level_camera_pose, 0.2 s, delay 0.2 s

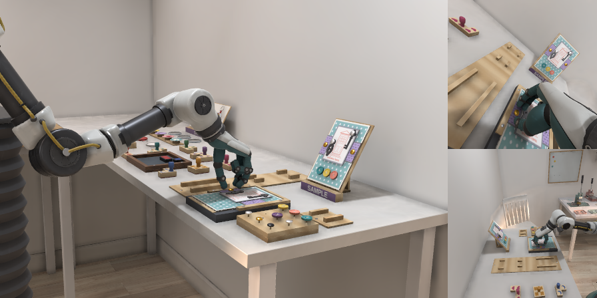R 21 333 1226, 0 100 0, 88 0 48, 20, tips 15 29 125, 24 65 126, 6 65 125, -10 40 66, -21 39 59. Base. Camera 379, 0 20 98, 100 -1 0
R505583556500600500588500548020t500500500i500500500m500500500r500500500l500500500 B500500500

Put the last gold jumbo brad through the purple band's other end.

R508577547514599503587486547020i500499500m500501500
